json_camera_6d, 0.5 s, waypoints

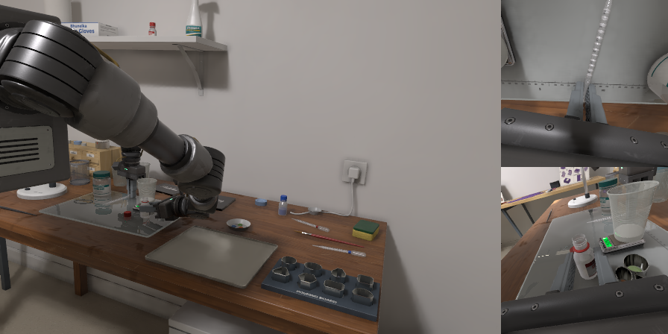R -351 135 1146, -92 6 39, 38 -19 91, 29. L -472 108 1345, -6 97 23, -86 -17 49, 6. Base. Camera 1209, 6 -97 -22
{"right": {"position": [-0.351, 0.135, 1.146], "rotation": [-0.132, -0.980, -0.147, 0.377, -0.186, 0.907], "gripper": 0.029}, "left": {"position": [-0.472, 0.108, 1.345], "rotation": [-0.510, 0.165, -0.844, -0.858, -0.168, 0.486], "gripper": 0.006}, "base": [0.000, 0.000, 0.000]}

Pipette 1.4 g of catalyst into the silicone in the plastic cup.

{"right": {"position": [-0.352, 0.136, 1.146], "rotation": [-0.135, -0.981, -0.142, 0.381, -0.184, 0.906], "gripper": 0.024}, "left": {"position": [-0.472, 0.107, 1.346], "rotation": [-0.507, 0.166, -0.846, -0.860, -0.160, 0.484], "gripper": 0.005}, "base": [0.000, 0.000, -0.001]}
